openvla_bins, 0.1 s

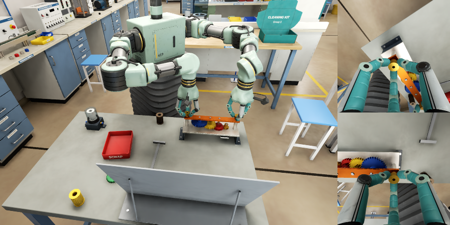R 86 1 895, 3 79 61, -79 -35 49, 18, tips 0 -17 146, 15 8 145, -15 8 146. L 307 15 865, 3 79 61, -14 61 -78, 18, tips 0 17 146, 15 -9 146, -14 -8 146. Base. Camera 687, -3 -79 -61

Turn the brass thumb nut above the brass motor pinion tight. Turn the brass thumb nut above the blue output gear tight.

128 128 128 129 160 152 6 128 128 128 128 128 128 128 128 128 128 128 128 129 161 154 6 128 128 128 128 128 128 128 128 128 128 128 128
